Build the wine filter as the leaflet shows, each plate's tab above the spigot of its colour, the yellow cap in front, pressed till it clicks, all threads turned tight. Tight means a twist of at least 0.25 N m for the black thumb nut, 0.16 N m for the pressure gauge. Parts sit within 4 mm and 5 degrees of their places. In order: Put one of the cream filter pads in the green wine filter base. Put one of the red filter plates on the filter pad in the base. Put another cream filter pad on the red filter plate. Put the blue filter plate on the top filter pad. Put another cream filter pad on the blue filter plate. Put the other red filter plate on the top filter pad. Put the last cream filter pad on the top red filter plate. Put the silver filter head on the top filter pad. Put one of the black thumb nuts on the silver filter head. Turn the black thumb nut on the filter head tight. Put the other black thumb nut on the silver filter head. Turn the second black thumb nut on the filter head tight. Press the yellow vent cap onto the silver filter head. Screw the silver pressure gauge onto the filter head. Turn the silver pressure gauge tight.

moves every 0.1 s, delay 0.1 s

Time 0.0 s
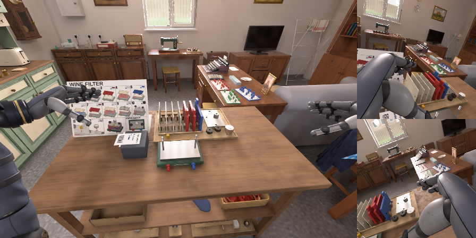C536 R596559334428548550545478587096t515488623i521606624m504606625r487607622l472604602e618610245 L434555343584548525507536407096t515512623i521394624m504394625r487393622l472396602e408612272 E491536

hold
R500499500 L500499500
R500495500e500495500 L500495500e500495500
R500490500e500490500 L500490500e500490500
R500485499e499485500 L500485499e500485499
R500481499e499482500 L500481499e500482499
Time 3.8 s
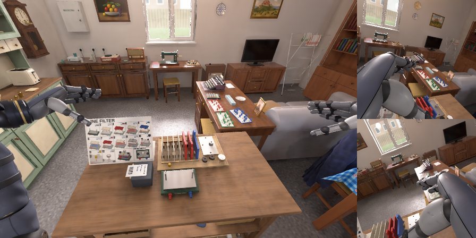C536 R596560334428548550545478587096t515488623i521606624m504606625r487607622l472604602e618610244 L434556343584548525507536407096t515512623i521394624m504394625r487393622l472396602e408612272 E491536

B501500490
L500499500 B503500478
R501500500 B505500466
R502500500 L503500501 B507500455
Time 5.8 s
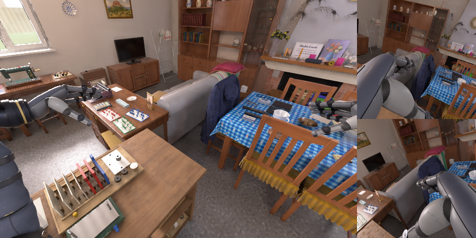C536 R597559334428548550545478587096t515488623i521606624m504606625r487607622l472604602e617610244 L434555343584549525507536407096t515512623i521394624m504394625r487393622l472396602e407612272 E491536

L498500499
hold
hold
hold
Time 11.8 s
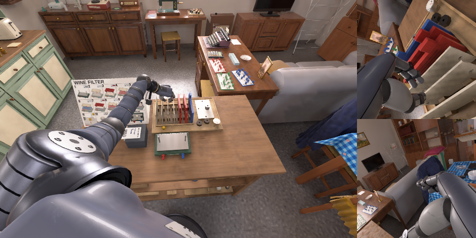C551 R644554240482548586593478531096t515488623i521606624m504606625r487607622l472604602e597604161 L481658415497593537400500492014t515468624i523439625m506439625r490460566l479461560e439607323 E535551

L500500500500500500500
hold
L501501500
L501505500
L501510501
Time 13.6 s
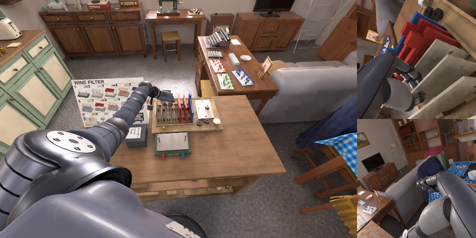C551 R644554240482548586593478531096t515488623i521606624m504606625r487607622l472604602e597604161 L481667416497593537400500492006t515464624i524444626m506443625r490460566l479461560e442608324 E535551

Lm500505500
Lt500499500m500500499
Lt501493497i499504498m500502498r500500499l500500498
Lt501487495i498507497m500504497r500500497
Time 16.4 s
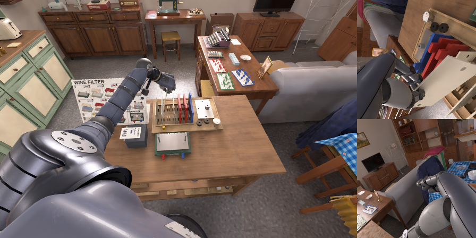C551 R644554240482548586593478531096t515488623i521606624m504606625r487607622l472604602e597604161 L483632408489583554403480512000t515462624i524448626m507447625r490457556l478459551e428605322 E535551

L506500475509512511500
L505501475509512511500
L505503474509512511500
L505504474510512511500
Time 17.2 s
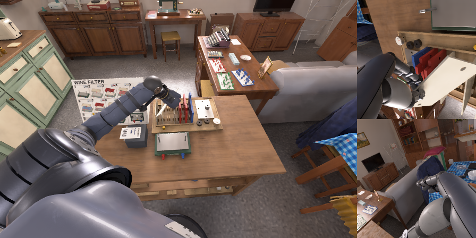C551 R644554240482548586593478531096t515488623i521606624m504606625r487607622l472604602e597604161 L488634386489560579424444532000t515462624i524448626m507447625r490457556l478459551e416606312 E535551

L503510472509512511500e489502488
L502511472510512512500e491502487
L502512472510512511500
L502512473510512511500t502487495m499506497l500499500
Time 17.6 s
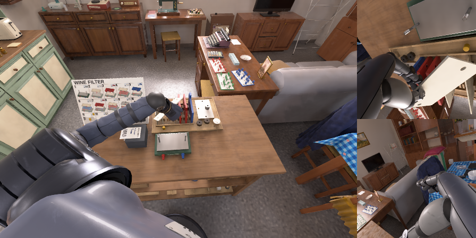C551 R644554240482548586593478531096t515488623i521606624m504606625r487607622l472604602e597604161 L489639375495547588441428535000t515462624i524448626m507447625r490457556l478459551e411606307 E535551

L502513473509512511500
L501513473509511511500
L500514473510511511500
L500515473510512511500
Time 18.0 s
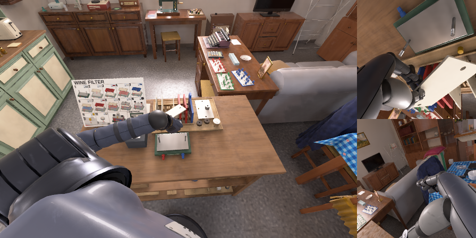C551 R644554240482548586593478531096t515488623i521606624m504606625r487607622l472604602e597604161 L490644363504534594460414532000t515462624i524448626m506447625r490457556l478458551e407607302 E535551

L500516474510512511500
L500517475510512512500
L500518476509512511500
L499518477509512511500
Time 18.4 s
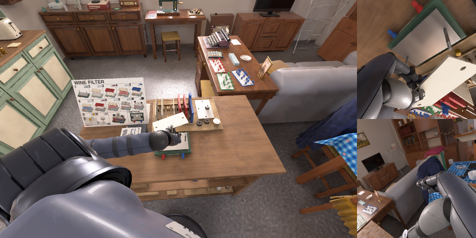C551 R644554240482548586593478531096t515488623i521606624m504606625r487607622l472604602e597604161 L491651353517522596480405525000t515462624i524448626m506447625r490457556l478458551e405608297 E535551

L498519480509511511500
L498518484509510510500
L499515490507508507500
L499510495504506505500
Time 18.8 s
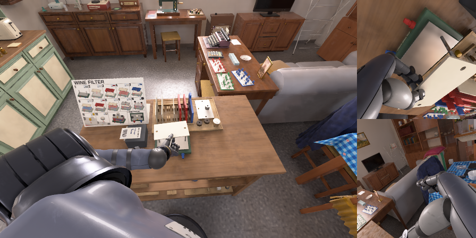C551 R644554240482548586593478531096t515488623i521606624m504606625r487607622l472604602e597604161 L491658346529513595497401514000t515462624i524448626m506447625r490457556l478458551e404609293 E535551

hold
hold
L500500500
hold
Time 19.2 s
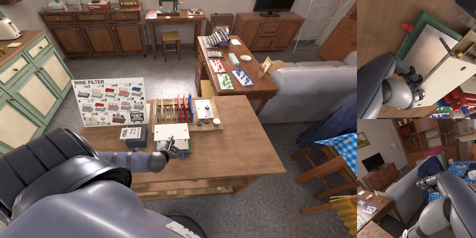C551 R644554240482548586593478531096t515488623i521606624m504606625r487607622l472604602e597604161 L491659346531513594499401513000t515462624i524448626m506447625r490457556l478458551e404609293 E535551

L500501500
L501505500499501499500
L501508500498501499500
L500509500
L500509500499500500500
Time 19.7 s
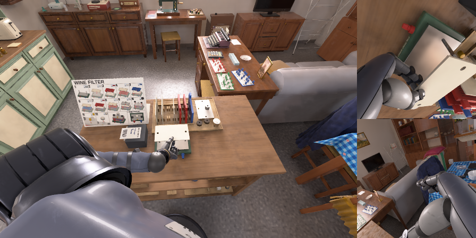C551 R644554240482548586593478531096t515488623i521606624m504606625r487607622l472604602e597604161 L491662346531514594499401515000t515462624i524448626m506447625r490457556l478458551e404609293 E535551

L500509500
L500507500
hold
L500501500
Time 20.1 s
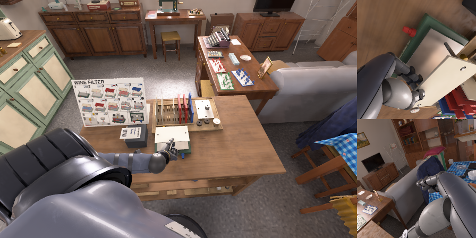C551 R644554240482548586593478531096t515488623i521606624m504606625r487607622l472604602e597604161 L491665346531514594499401516000t515462624i524448626m506447625r490457556l478458551e405610293 E535551

hold
hold
L500507500498500500500
L500516500497500500500
L500521500496500500500
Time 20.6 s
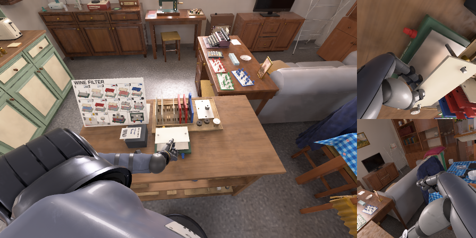C551 R644554240482548586593478531096t515488623i521606624m504606625r487607622l472604602e597604161 L491668346531517593499402518000t515462624i524448626m506447625r490457556l478458551e406610293 E535551

L500521500496500499500
L500519500496500499500
L500517500496500500500
L500510500
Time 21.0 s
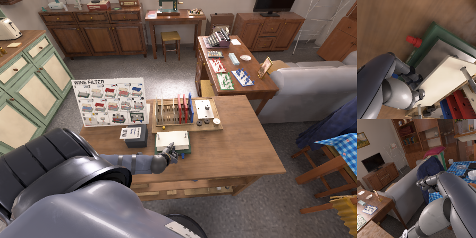C551 R644554240482548586593478531096t515488623i521606624m504606625r487607622l472604602e597604161 L491676346531522592498403523000t515462624i524448626m506447625r490457556l478458551e408612292 E535551

hold
hold
L499500500
Lt501491497i498506498m499505498
Lt500497499i499502499m500502499
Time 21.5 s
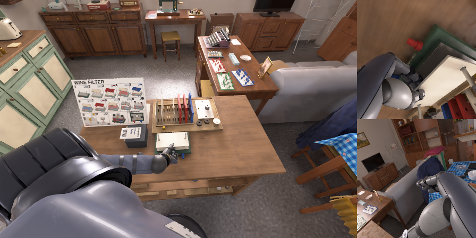C551 R644554240482548586593478531096t515488623i521606624m504606625r487607622l472604602e597604161 L491677346531522592498403524000t515462624i524447626m506447625r490457556l478458551e408612293 E535551

Lt500501500i500499500m500499500
Lt500502500i500498500m500497500
Lt500503500i500497500m500496500
Lt500504500i500496500m500495500
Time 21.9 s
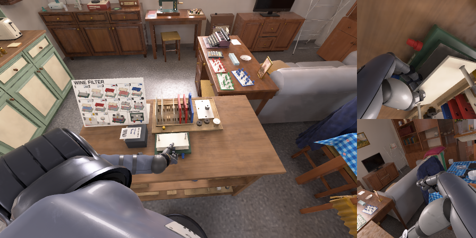C551 R644554240482548586593478531096t515488623i521606624m504606625r487607622l472604602e597604161 L491677346531522592498403524004t515464624i524445626m506445625r490457556l478458551e408612292 E535551

Lt500505500i500492499m500494500r500501502l501502502
Lt500502500r500502506l500501503
Lt500501500i500496499r500501504l500501504
Li500499500r500501503l500501503
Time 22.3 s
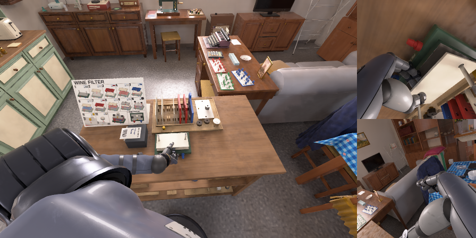C551 R644554240482548586593478531096t515488623i521606624m504606625r487607622l472604602e597604161 L491677346531522592498403524015t515468624i524438625m506439625r490459560l478459554e408612292 E535551

Lr500500502l501503504
L500500499l501502503
L500500498r500500502
L498501490r500500502l500500501e497502492
L496500482499499499500r500500502l500500501e495502487
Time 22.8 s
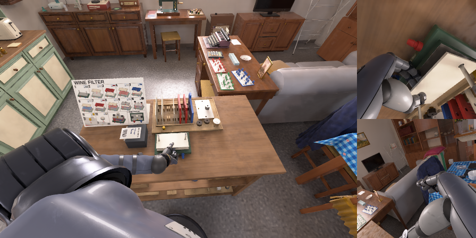C551 R644554240482548586593478531096t515488623i521606624m504606625r487607622l472604602e597604161 L491677345531522592498403524015t515468624i524438625m506438625r490459563l479462558e407612291 E535551

L497492484497496496500r500500502
L500482493494492492500l500499501
L503477506492488490500r500501501
L504477517491487489500r500501501
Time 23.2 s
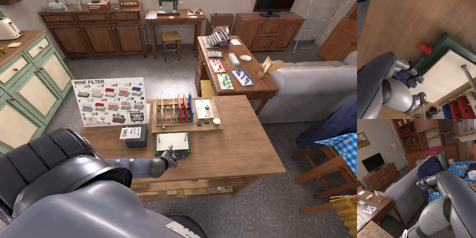C551 R644554240482548586593478531096t515488623i521606624m504606625r487607622l472604602e597604161 L490673340526526593488405530015t515468624i524438625m506439625r490459565l478461559e405611290 E535551

L506478524491487489500
L506480527490487489500
L506481529490487488500
L506482531491487488500
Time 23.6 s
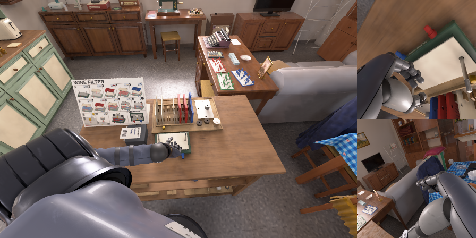C551 R644554240482548586593478531096t515488623i521606624m504606625r487607622l472604602e597604161 L492664350513536592466414538015t515468624i524438625m506439625r490460566l478461559e407610296 E535551

L506483532491487489500
L506484533491487489500
L505486534491487489500
L506487534491487489500e514503512
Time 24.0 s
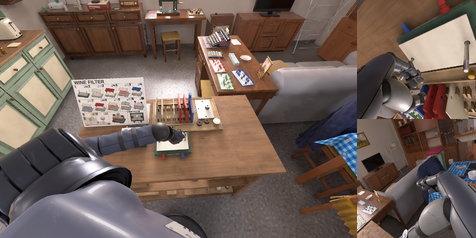C551 R644554240482548586593478531096t515488623i521606624m504606625r487607622l472604602e597604161 L494657364502547588445427540015t515468624i524438625m506439625r490460566l478461559e411609303 E535551

L506488534491487488500e516504512
L505489534491487488500e516503513
L505490534491487489500e517502514
L505490535490487489500e519501514
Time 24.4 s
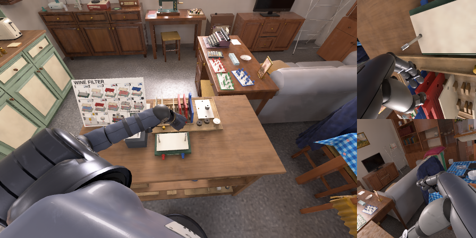C551 R644554240482548586593478531096t515488623i521606624m504606625r487607622l472604602e597604161 L496653378494559581426443536015t515468624i524438625m506439625r490460566l478461559e418610308 E535551

L505492535490487489500
L505494534491487489500
L504495533491487488500
L504496533491487488500
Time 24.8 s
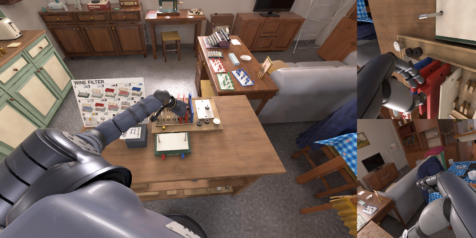C551 R644554240482548586593478531096t515488623i521606624m504606625r487607622l472604602e597604161 L498651392490571570412461528015t515468624i524438625m506439625r490460566l478461559e427611314 E535551

L503498533491487489500
L503500532491487489500
L503502531491487489500
L503505529492487489500
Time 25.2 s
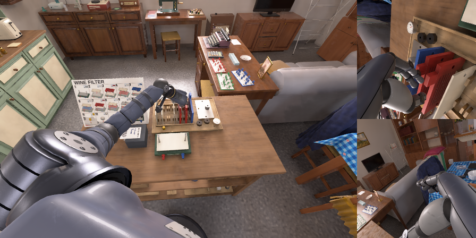C551 R644554240482548586593478531096t515488623i521606624m504606625r487607622l472604602e597604161 L499651406491582557403480514015t515468624i524438625m506439625r490460566l478461559e437609321 E535551

L502509526492487489500
L501512523492488489500
L501514516493490491500
L501513508495493494500
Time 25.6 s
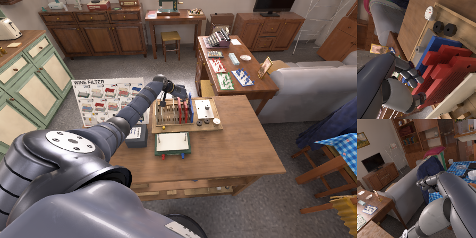C551 R644554240482548586593478531096t515488623i521606624m504606625r487607622l472604602e597604161 L500655416496589545400497497015t515468624i524438625m506439625r490460566l478461559e446607325 E535551

L500508503
hold
hold
hold
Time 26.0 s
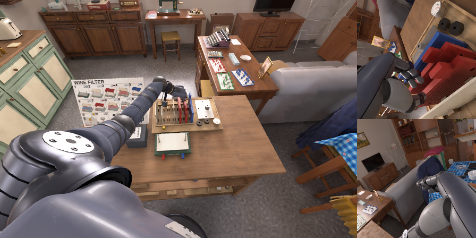C551 R644554240482548586593478531096t515488623i521606624m504606625r487607622l472604602e597604161 L500658417497591542400500493015t515468624i524438625m506439625r490460566l478461559e448607326 E535551

L499506500
L500511500501499500500
L501514500
L500515500
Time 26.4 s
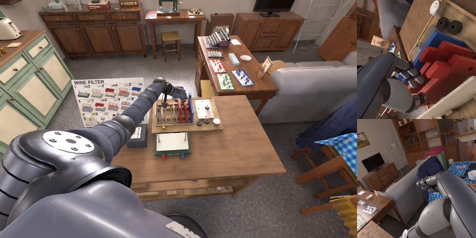C551 R644554240482548586593478531096t515488623i521606624m504606625r487607622l472604602e597604161 L500661417497590543400500492015t515468624i524438625m506439625r490460566l478461559e449608325 E535551

L500513500
L500511500
L500507500
Lm500499501
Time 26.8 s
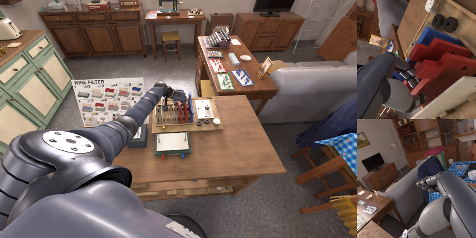C551 R644554240482548586593478531096t515488623i521606624m504606625r487607622l472604602e597604161 L500666417497590543400500492015t515468624i524438625m506439624r490460566l478461559e451608325 E535551

hold
hold
Lt500496500i500504500m500504500
hold
Lt500496500i500504500m500505500
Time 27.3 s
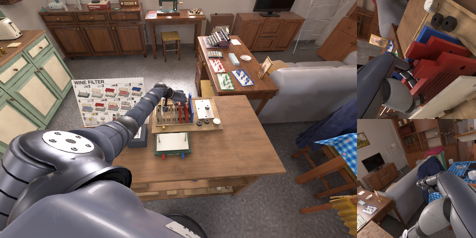C551 R644554240482548586593478531096t515488623i521606624m504606625r487607622l472604602e597604161 L500667417497590543400500492011t515467624i524440625m506440625r490460566l478461559e451608325 E535551

Lt500501500i500505500m500499500
Lt500494498i499502499m500503498
Lt502480493i498508497m500509496r500499498l501500498
Lt504468486i497513494m499515493r500500497
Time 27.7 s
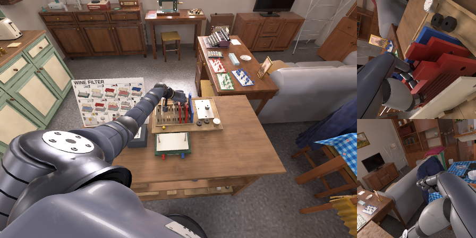C551 R644554240482548586593478531096t515488623i521606624m504606625r487607622l472604602e597604161 L500667417497590543400500492009t515466624i524442625m506442625r490460566l478461559e451608325 E535551

Lt505465483i497516493m499516492l501499497
Li497517492m499517491r500500497
Lr500500497l501500498
Lr500500497l500500498
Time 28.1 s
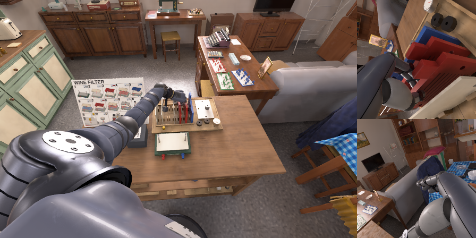C551 R644554240482548586593478531096t515488623i521606624m504606625r487607622l472604602e597604161 L500667417497590543400500492006t516464624i524443625m510443625r490460562l479460556e451608325 E535551

Li496516493r500500497l500500498
hold
L499494500m495517491r500499497l500499498
L499483500
